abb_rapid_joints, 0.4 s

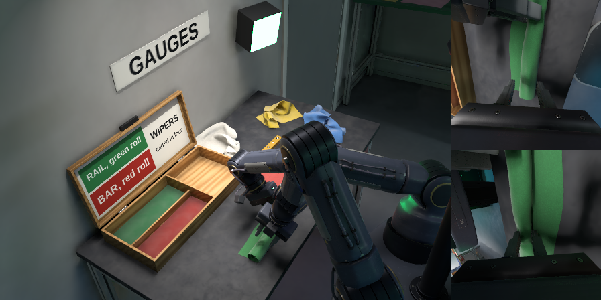R joints -38 85 -56 62 -141 -97 80, 453 -56 25, -62 -6 -78, 78 7 -63, 22. L joints -35 41 -11 123 -76 23 12, 421 69 62, 37 4 -93, -93 -8 -37, 43. Torso joints 493. Base. Camera -66 760 1068, 53 -59 -62, -78 -63 -7
T_ROB_R: MoveAbsJ [-38.4,85.4,-56.2,62.2,-141.5,-96.9,80.3], vmax, fine, tool0;
T_ROB_R: g_MoveTo 22.0;
T_ROB_L: MoveAbsJ [-35.2,41.3,-10.6,123.0,-76.1,23.0,11.8], vmax, fine, tool0;
T_ROB_L: g_MoveTo 42.8;
Set_torso [493.2];
Set_base [0.0,0.0,0.0];

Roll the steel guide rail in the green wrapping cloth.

T_ROB_R: MoveAbsJ [-29.9,91.4,-54.0,45.9,-142.5,-113.2,85.3], vmax, fine, tool0;
T_ROB_R: g_MoveTo 15.8;
T_ROB_L: MoveAbsJ [-40.0,47.2,-12.6,130.0,-119.3,31.5,60.1], vmax, fine, tool0;
